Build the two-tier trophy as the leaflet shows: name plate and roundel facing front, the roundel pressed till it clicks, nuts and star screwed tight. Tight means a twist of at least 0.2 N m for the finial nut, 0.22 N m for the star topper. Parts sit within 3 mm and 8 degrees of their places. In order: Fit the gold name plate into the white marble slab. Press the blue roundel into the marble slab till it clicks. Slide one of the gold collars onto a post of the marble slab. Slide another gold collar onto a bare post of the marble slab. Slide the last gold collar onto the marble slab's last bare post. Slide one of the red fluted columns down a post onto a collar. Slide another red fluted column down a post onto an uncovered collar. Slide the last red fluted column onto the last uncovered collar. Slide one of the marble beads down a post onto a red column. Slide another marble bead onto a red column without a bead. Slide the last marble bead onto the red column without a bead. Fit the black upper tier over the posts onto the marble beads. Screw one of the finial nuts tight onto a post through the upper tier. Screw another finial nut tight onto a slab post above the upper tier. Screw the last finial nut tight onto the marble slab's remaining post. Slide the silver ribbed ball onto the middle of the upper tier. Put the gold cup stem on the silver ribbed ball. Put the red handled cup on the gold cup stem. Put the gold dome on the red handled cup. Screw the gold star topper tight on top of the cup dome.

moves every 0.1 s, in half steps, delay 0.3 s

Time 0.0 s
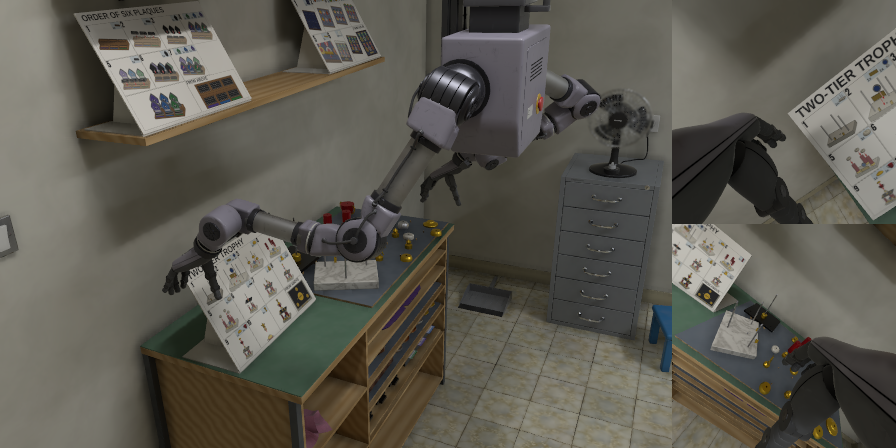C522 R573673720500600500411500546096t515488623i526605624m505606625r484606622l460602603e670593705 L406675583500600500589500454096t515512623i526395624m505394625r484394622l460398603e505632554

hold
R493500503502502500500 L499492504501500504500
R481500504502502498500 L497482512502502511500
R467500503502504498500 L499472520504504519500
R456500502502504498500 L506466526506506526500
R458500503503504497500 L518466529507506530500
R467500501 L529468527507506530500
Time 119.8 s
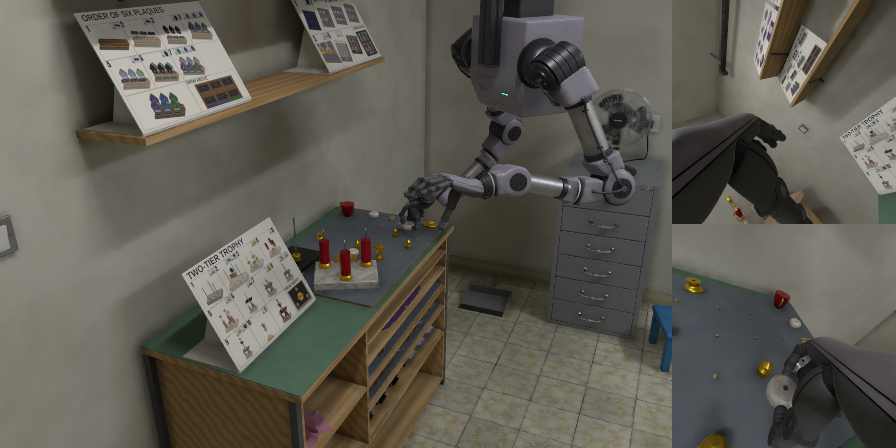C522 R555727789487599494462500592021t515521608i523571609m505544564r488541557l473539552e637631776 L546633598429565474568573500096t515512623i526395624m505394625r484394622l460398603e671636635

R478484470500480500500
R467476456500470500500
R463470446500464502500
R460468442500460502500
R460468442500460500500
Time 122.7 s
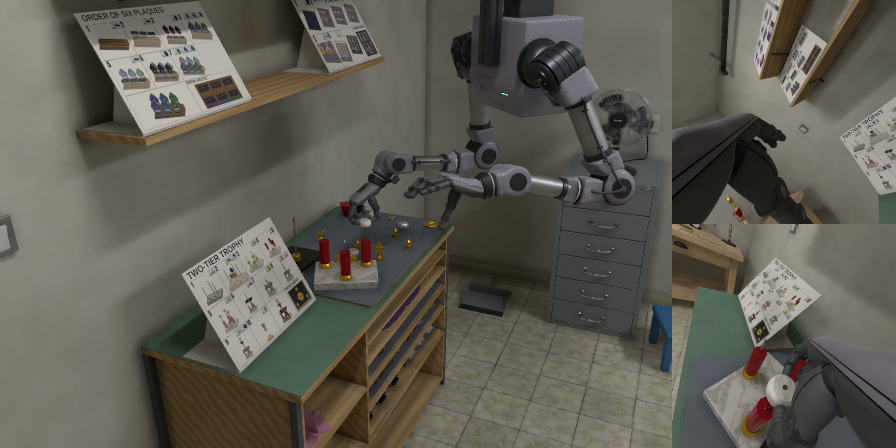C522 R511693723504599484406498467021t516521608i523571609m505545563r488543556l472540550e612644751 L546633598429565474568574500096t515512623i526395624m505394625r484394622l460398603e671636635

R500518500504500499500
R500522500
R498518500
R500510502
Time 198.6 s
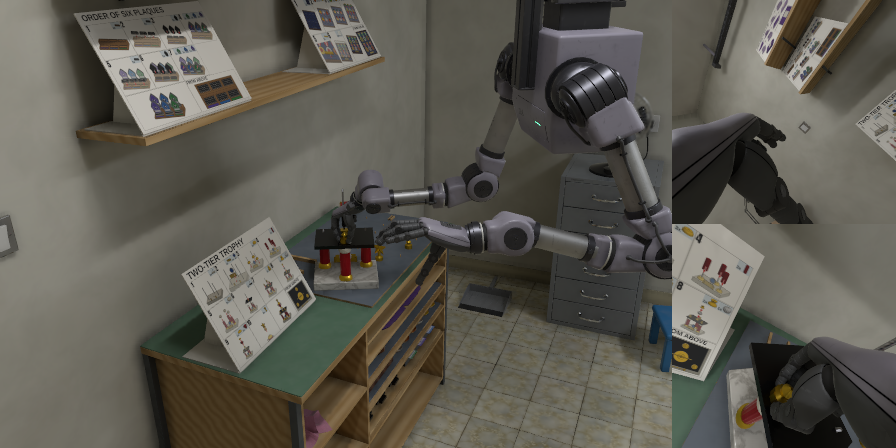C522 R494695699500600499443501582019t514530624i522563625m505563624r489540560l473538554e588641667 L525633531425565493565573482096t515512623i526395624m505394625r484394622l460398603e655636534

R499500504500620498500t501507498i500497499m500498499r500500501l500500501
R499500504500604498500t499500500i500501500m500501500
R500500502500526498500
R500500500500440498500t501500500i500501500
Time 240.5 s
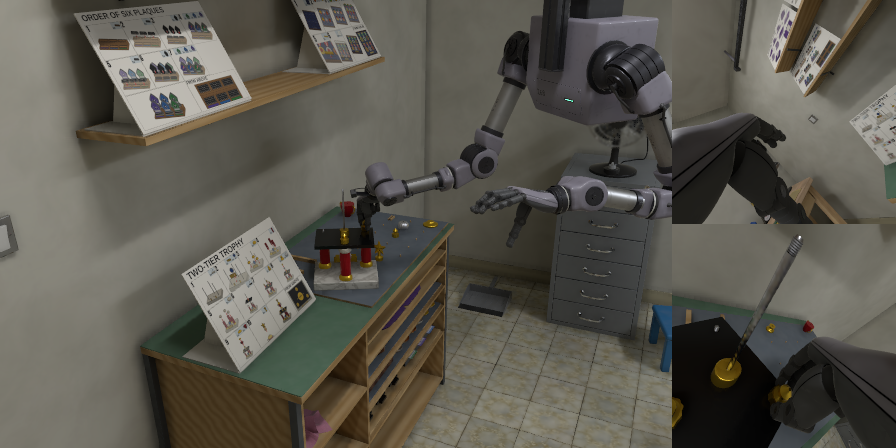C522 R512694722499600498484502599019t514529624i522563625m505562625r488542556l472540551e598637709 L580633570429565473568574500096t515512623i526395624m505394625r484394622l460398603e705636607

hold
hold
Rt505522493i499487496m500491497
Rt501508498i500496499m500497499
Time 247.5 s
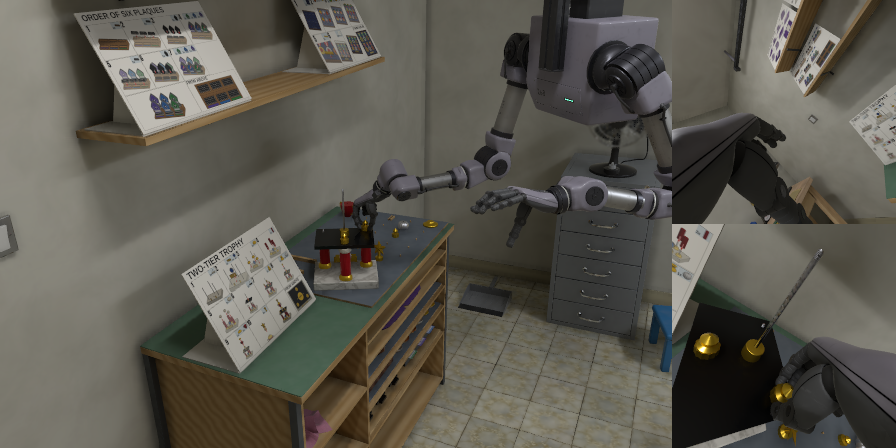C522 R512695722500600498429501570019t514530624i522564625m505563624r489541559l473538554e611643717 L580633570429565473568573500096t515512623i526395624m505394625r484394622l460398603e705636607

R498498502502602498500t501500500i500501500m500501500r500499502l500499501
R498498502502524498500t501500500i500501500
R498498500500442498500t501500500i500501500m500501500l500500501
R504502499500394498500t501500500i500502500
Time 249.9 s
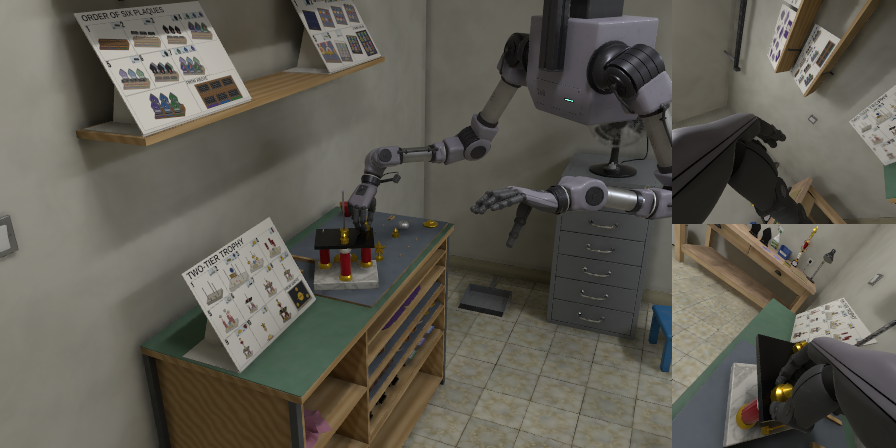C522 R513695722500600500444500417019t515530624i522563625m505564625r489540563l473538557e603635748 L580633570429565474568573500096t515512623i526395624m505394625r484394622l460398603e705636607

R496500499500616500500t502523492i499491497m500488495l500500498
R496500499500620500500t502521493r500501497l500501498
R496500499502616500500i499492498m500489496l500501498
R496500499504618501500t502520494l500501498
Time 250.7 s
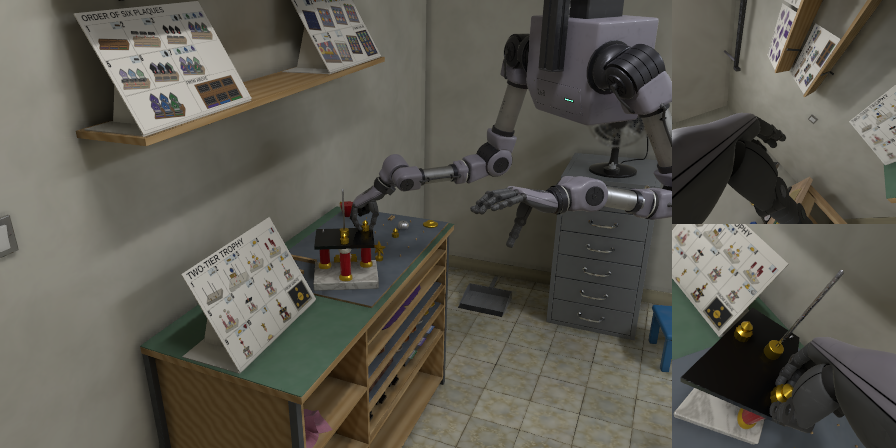C522 R512695722501600498407501536019t514529624i522563625m505564625r488541557l473539552e615644722 L580633570429565473568573500096t515512623i526395624m505394625r484394622l460398603e705636607

R500500502502618498500
R499500504502618498500t501509498i500497499m500495498
R500500502501618496500t501500500i500500501m500500501l500500501
R502498502501566496500t501500500i500501500m500501500
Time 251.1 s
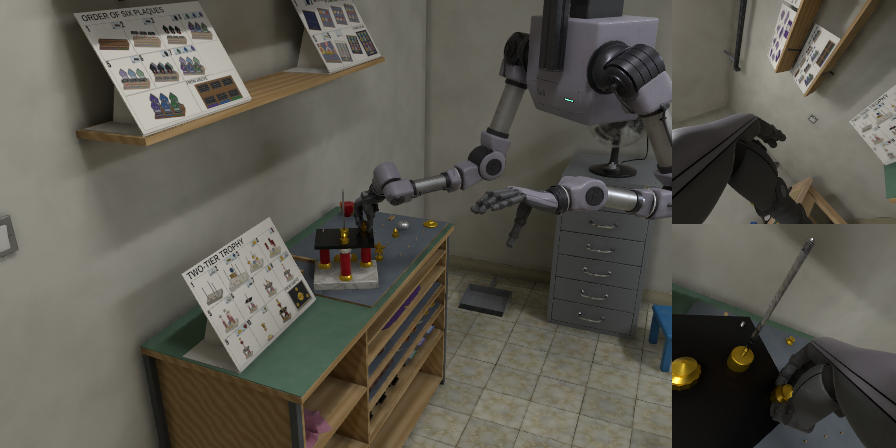C522 R512695722499600498455501589019t514529624i522563625m505564625r488542556l472540551e605640712 L580633570429565473568573500096t515512623i526395624m505394625r484394622l460398603e705636607

R500498500500478498500t501500500i500501500
R504502499500412498500t500499500i500501500m500500499
R504502499500386498500t500499500i500502500
R502502498500382500500t500498500i500502500m500501500
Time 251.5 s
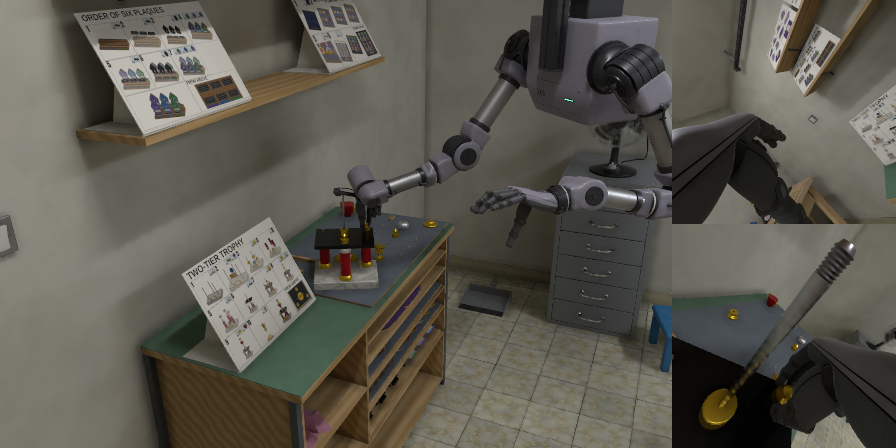C522 R511694722499600499524501597022t514528624i522564625m505566626r488543556l472540551e586630706 L580633570429565474568574500096t515512623i526395624m505394625r484394622l460398603e705636607

R502500500500382500500m500501500
R502500500500382500500i500500499
R502500500500382502500i500499500m500501500r500499501l500499500
R502500500500380502500t500501500i500501500r500499505l500498503
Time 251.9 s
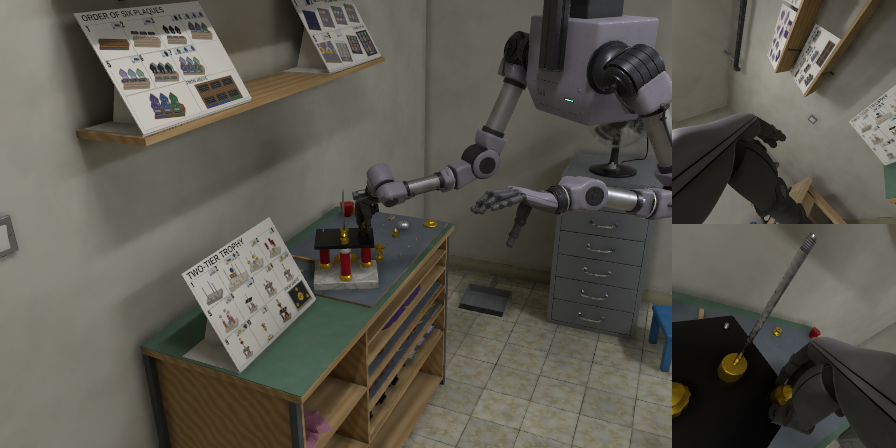C522 R511695722500600499455501589025t514526624i522566625m505566626r488543556l472540552e604640712 L580633570429565474568573500096t515512623i526395624m505394625r484394622l460398603e705636607

R502500500500382502500r500499505l501498505
R500500500498384500500r500499505l500498505
R502500500498382500500r500499505l500499504
R502500502498382500500t500501500i500498501m500496500r500499505l500500503
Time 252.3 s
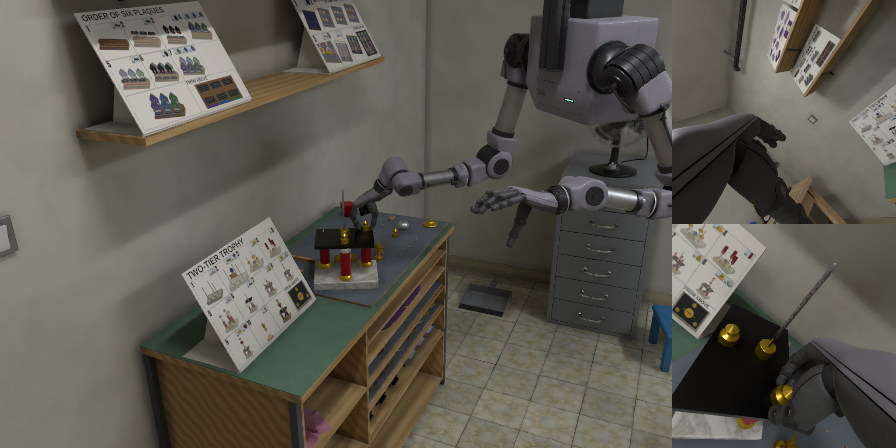C522 R512695722501600500404501527026t515525624i522566625m505567625r488542557l473539552e616644726 L580633570429565474568573500096t515512623i526395624m505394625r484394622l460398603e705636606

R502500502498382500500i500497501m500495500
R500498502496430499500i500496500m500495500
R502500500496518499500t501507499m500498499
R505504497498588500500t502521494i499492497m500493496r500500498l500500498
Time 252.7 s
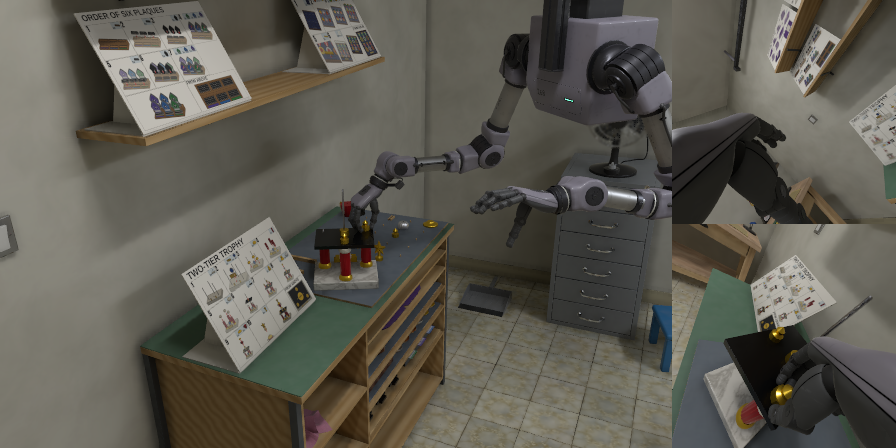C522 R512695722501600501415501448026t515526625i522567625m505566625r489540564l473537558e612639743 L580633570429565474568573500096t515512623i526395624m505394625r484394622l460398603e705636607

R503502497498614500500t503531489i499487495m500488494r500500497
R498500498500618500500t504528489i499487495m500487494l500500497
R496500499500616500500i499486495m500485494r500500497
R496500499502620500500t505526490i499487496m500486494r500500497l500500498
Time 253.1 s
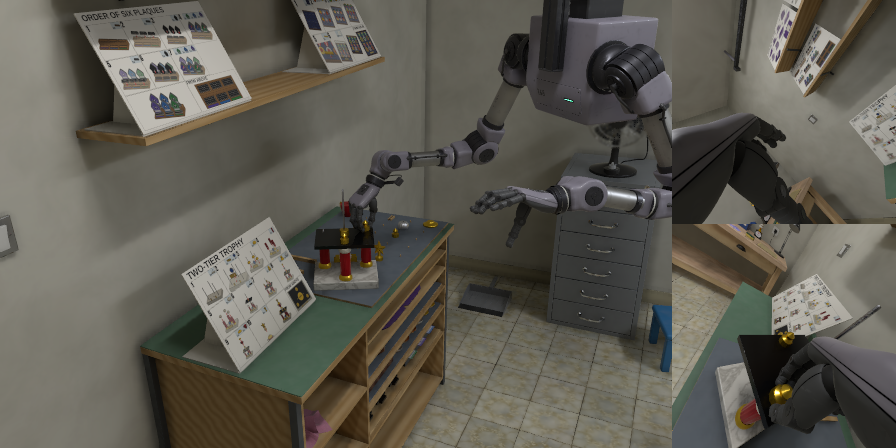C522 R512695722501600500416501446021t514528624i522564625m505563625r489540565l473538559e611639744 L580633570429565474568573500096t515512623i526395624m505394625r484394622l460398603e705636607

R496500499502618500500t504525491l500500498
R496500499502620500500m500488495r500500497l500500498
R498500500502618500500t504524491i499488496l500501498
R498500502502618498500t504523493i499490497m500489496r500501497l500501498
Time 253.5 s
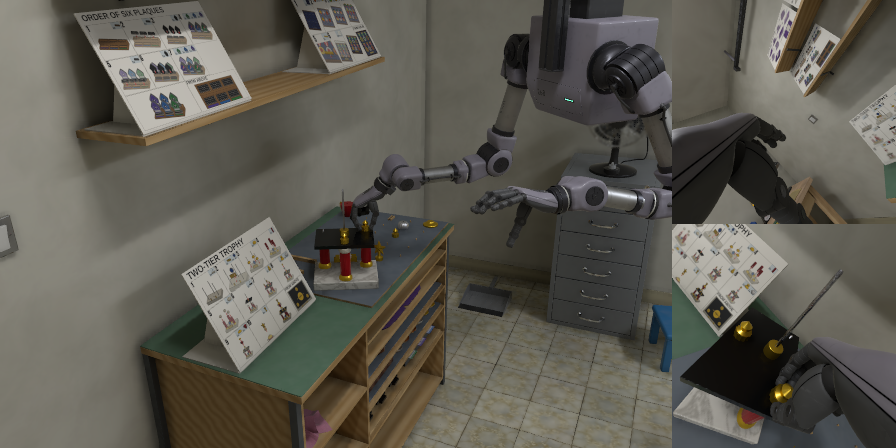C522 R512695722501600498403501525019t514529624i522564625m505563625r489540561l473538556e616644727 L580633570429565473568573500096t515512623i526395624m505394625r484394622l460398603e705636607

R498500502502618498500t504522493l500501498
R498500502502620498500t502511497i500495499m500495498r500500499l500500499
R498500502502618498500t500501500i500501500m500500499r500499501l500499501
R498498502t500499500m500501500r500499502
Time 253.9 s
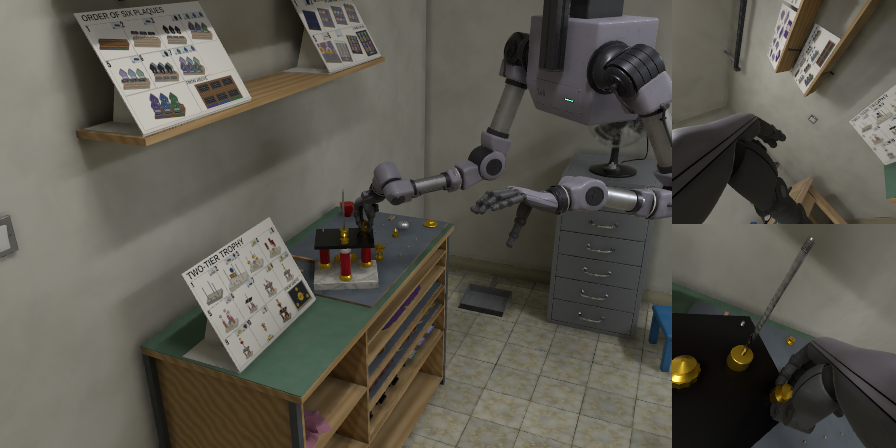C522 R512695722499600498454501589019t514529624i522563625m505563625r488540558l473538553e605641712 L580633570429565473568574500096t515512623i526395624m505394625r484394622l460398603e705636607

R498498500500480498500i500501500
R502502498500412498500t501500500i500501500m500499500
R504502499500384498500t501499500i500502500m500500499
R500500498500380500500t500499500
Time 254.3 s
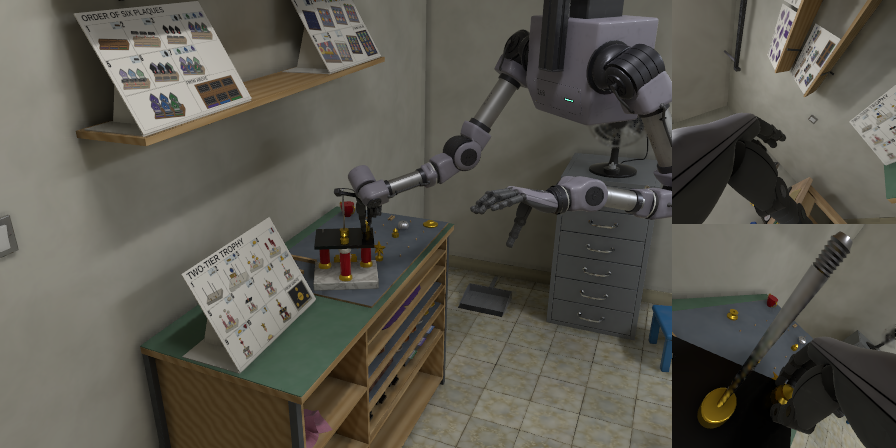C522 R511695722499600500524501597023t513528624i522565625m505565625r489540558l473538553e586630706 L580633570429565474568574500096t515512623i526395624m505394625r484394622l460398603e705636607

R500500500500382500500
R502500500500380500500
R502500500500380502500
R502500500500380502500
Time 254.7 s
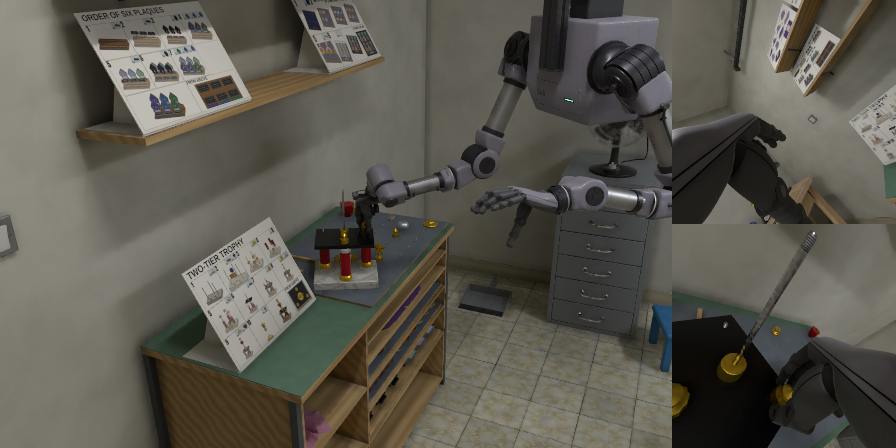C522 R511695722500600499456501590025t514526624i522566625m505566625r489540559l473538553e603640711 L580633570429565474568573500096t515512623i526395624m505394625r484394622l460398603e705636607

R502500500498382502500
R502500500498384500500
R502500502498380500500
R502500500498382500500t501504500i500498500m500498501r500500507l500500506
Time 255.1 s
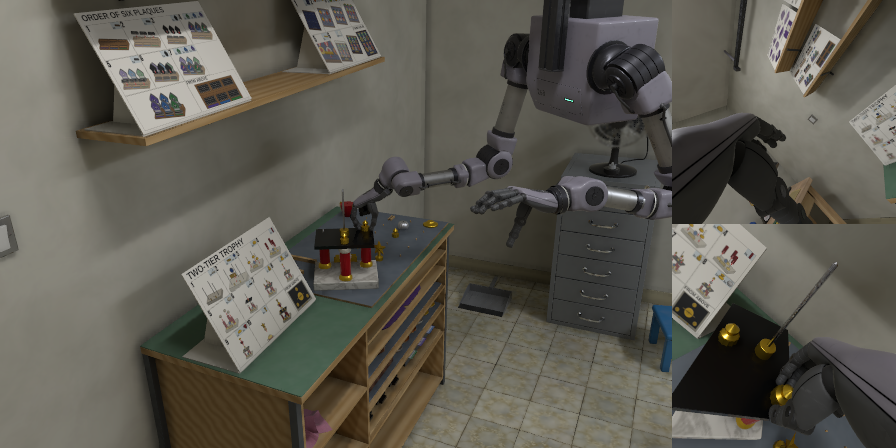C522 R512695722501600500404501527025t514526624i522566625m505566624r489540559l473538553e616644726 L580633570429565474568573500096t515512623i526395624m505394625r484394622l460398603e705636606

R502500502496380499500t501506500i500496500m500497501
R500498502496432499500t501501500m500496501
R498498502496518499500t500507499i500499500m500497499
R500502498498588500500t500519494i499493498m500493497r500500498l500500498
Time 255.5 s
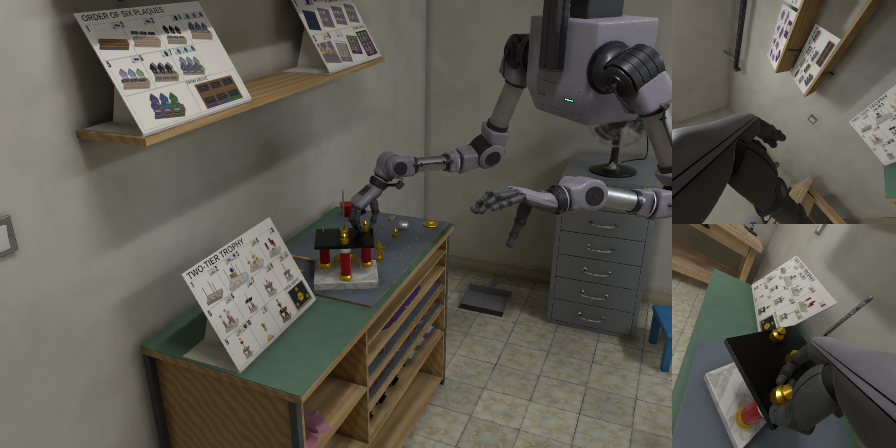C522 R512695722501600502415501447025t514526624i522566625m505566625r489540560l473538555e612639743 L580633570429565474568574500096t515512623i526395624m505394625r484394622l460398603e705636607

R500502498500614500500t501523492i499491497m500492496r500500497
R498500498500620500500t502523492i499490497m500491496
R497500497500618502500t503521493r500500497l500500498
R496500499502618500500m500490496r500500497l500500498
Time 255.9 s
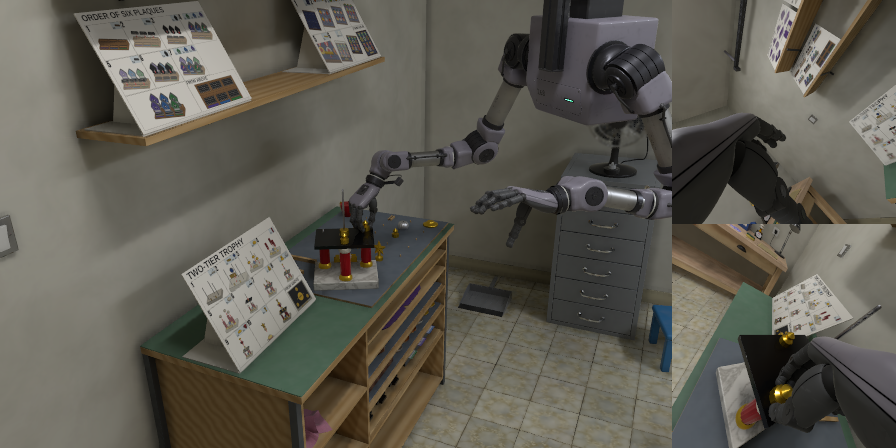C522 R512695722501600500416501445021t515529625i522565625m505564625r489540565l473538559e611639745 L580633570429565474568573500096t515512623i526395624m505394625r484394622l460398603e705636607

R496500499502620500500l500500498
R496500499502620500500t504521493r500500497l500500498
R496500501502618500500
R496500501502620498500r500501497l500501498
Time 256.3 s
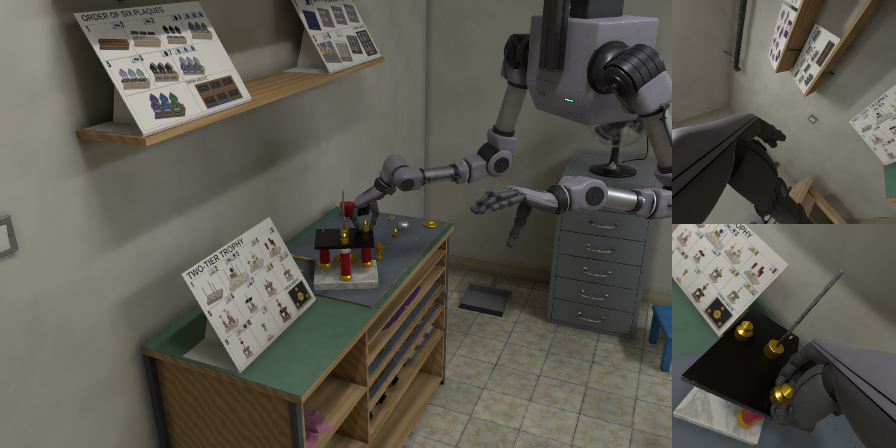C522 R512695722501600499403501525019t514530624i522564625m505564625r489540561l473538556e616644727 L580633570429565473568573500096t515512623i526395624m505394625r484394622l460398603e705636607

R498498502502620498500
R497498503502620498500t502511497i500496499m500495498r500500499l500500499
R497498503500616498500t501500500i500500501m500499500r500499501l500499501
R499498504500596498500t500499500i500501500m500501500r500499502
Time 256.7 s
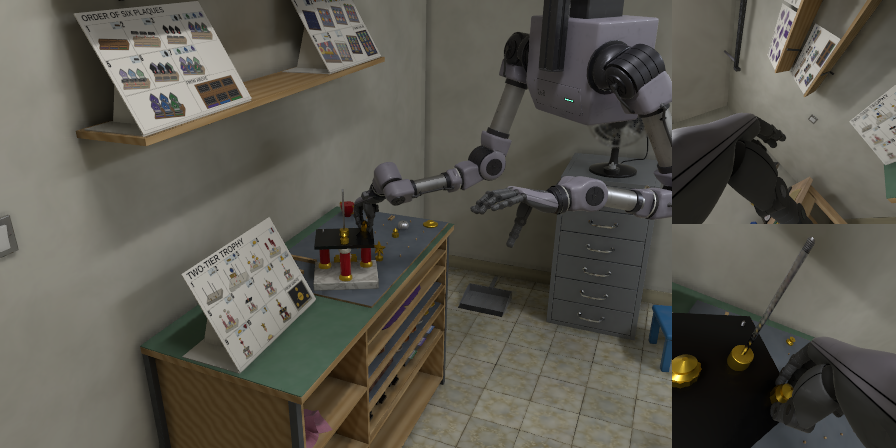C522 R512695722499600498454501589019t514530624i522564625m505564625r489540558l473538554e605641712 L580633570429565473568573500096t515512623i526395624m505394625r484394622l460398603e705636607

R500498502500548498500
R502498500501516496500t501500500i500501500m500501500
Rt501500500i500502500
Rt500499500i500502500m500501500
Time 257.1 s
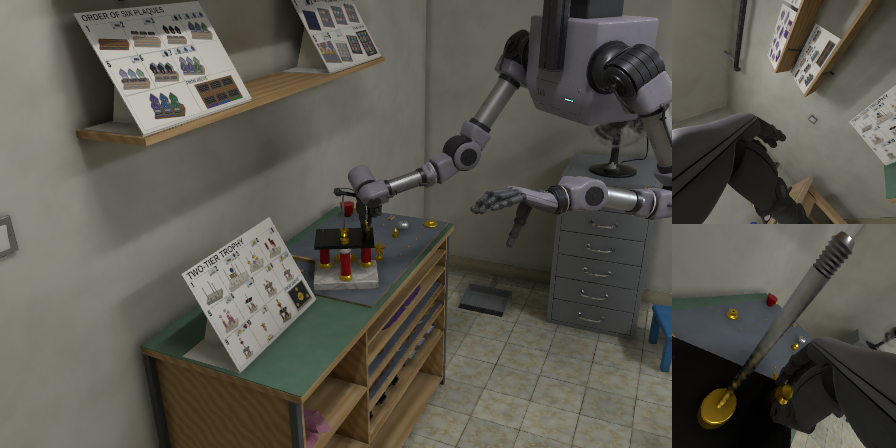C522 R511695722498600499529501596023t513527624i522564626m505565626r489540558l473538554e584629706 L580633570429565474568574500096t515512623i526395624m505394625r484394622l460398603e705636607

R500500502500500500500
R500502500500476500500
R498502500500430500500
R503504497500396500500r500500501l500500501
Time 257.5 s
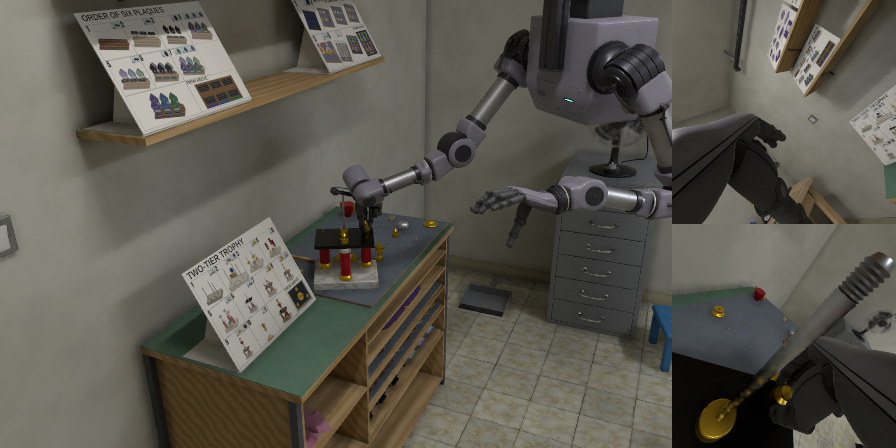C522 R512695722500600500536500593025t514526625i522567625m505566626r489540559l473537554e582627705 L580633570429565474568574500096t515512623i526395624m505394625r484394622l460398603e705636607

R504502499500384500500t501500500r500500502l500500502
R502500498500380500500
R500500498500380502500
R502500498500380502500
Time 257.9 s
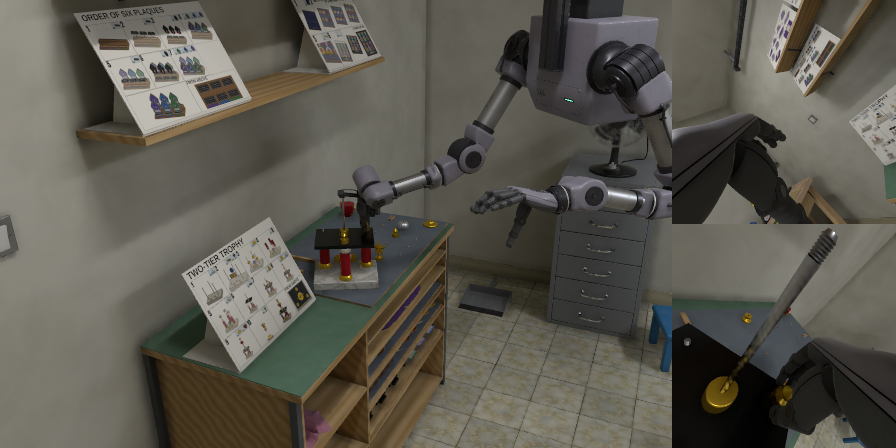C522 R511695722500600499496501600026t513526625i522567625m505567625r489540559l473537554e593635707 L580633570429565474568573500096t515512623i526395624m505394625r484394622l460398603e705636607

R502500500498382502500r500500501
R502500500498384502500
R502500500498382502500r500500501l500500501
R502500498498380502500r500500501
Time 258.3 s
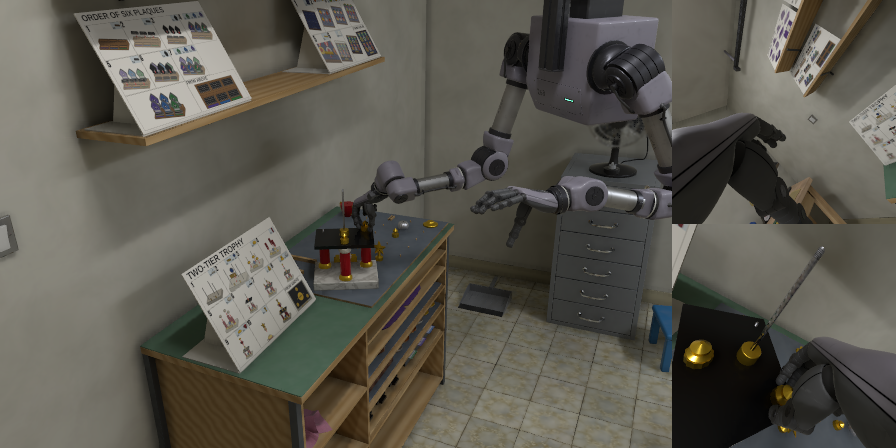C522 R512695722501600500423501563026t514526625i522567625m505567625r489540561l473538556e612643718 L580633570429565474568573500096t515512623i526395624m505394625r484394622l460398603e705636606

R502500500498380500500
R502500500498382500500t500504500i500497500m500496500r500500504l500500503
R502500500498382500500t500506500i500496500m500495500
R502498500496432499500t500503500i500496500
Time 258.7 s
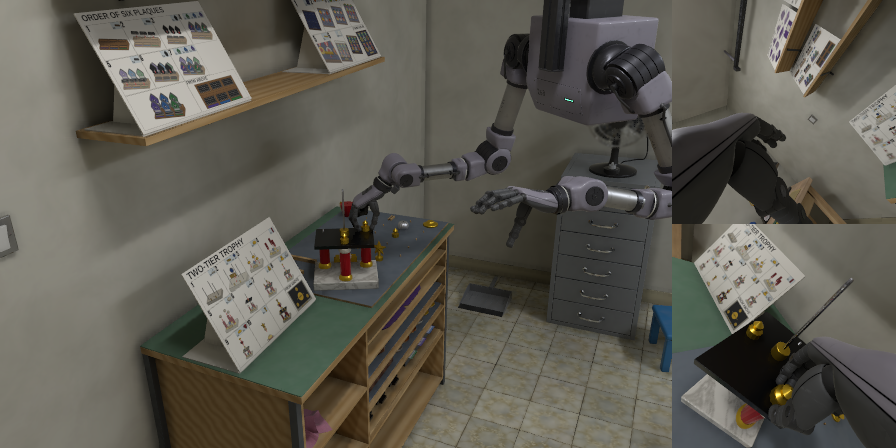C522 R512695722501600501401501486026t515526625i522567625m505567625r489540562l473537557e616642735 L580633570429565474568573500096t515512623i526395624m505394625r484394622l460398603e705636606

R500500498496522499500t501507498i500498499m500498498
R500502498498588500500t501516495i500494498m500494497r500500497l500500498
R500500498498614500500t502518495i499493498m500493497
R498500498500618502500t503521493i499490497m500490496r500500497l500500497
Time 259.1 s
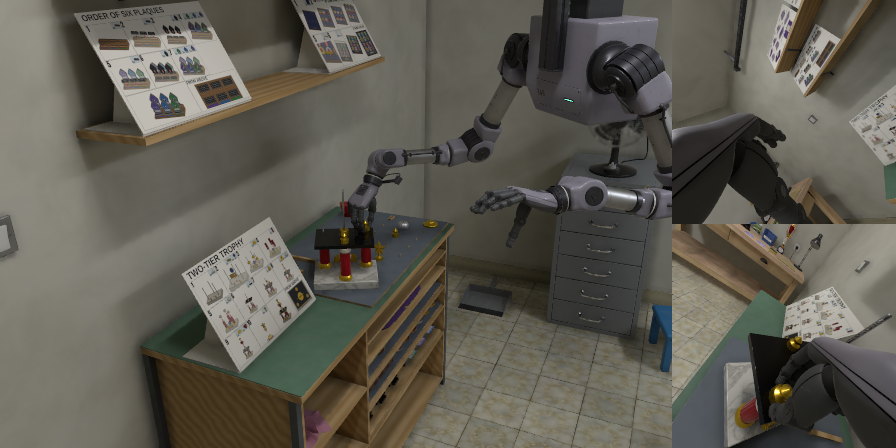C522 R512695722500600501435501424022t515527625i522565626m505564626r489540566l473537560e606636747 L580633570429565474568574500096t515512623i526395624m505394625r484394622l460398603e705636607

R497500497500620502500t504525491i499487496m500488495r500500497
R497498497502618500500t504526491i499486496m500487495l500500498
R496498499502618500500t504523492i499488496m500488495r500500497l500500498
R496500499502618500500r500501497l500500498
